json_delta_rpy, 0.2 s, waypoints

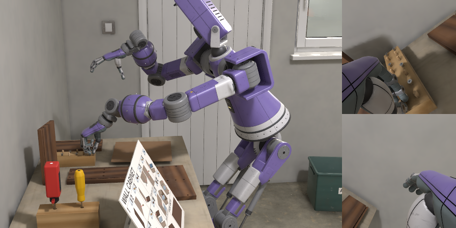R 516 -322 323, 24 -7 -97, 93 -26 25, 96, tips 15 -27 114, 21 120 115, 4 121 116, -13 122 112. L 661 -55 62, 4 0 -100, -96 27 -4, 0, tips 15 -39 124, 24 -53 125, 6 -53 125, -10 -40 64. Base. Camera 993 1793 791, -34 -90 -29, -94 35 -1

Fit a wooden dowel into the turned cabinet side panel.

{"right": {"rotation": {"roll": 0.5, "pitch": -0.5, "yaw": 0.5}, "thumb": {"thumb_x": 0.0, "thumb_y": 0.9, "thumb_z": -0.1}, "index": {"index_x": -0.1, "index_y": 0.0, "index_z": -0.3}, "middle": {"middle_x": 0.0, "middle_y": -0.7, "middle_z": -0.3}, "ring": {"ring_x": 0.1, "ring_y": 0.6, "ring_z": -0.6}}, "left": {"position": {"x": -0.1, "y": 0.0, "z": -0.1}, "rotation": {"roll": -0.2, "pitch": 0.2, "yaw": 0.3}, "thumb": {"thumb_x": 0.1, "thumb_y": -3.4, "thumb_z": -1.1}, "index": {"index_x": -0.7, "index_y": 2.2, "index_z": -0.9}, "middle": {"middle_x": -0.1, "middle_y": 1.5, "middle_z": -0.8}, "ring": {"ring_x": 0.0, "ring_y": 0.0, "ring_z": -1.8}}, "base": {"forward": 0.1, "left": 0.0, "turn_left": 0.0}}
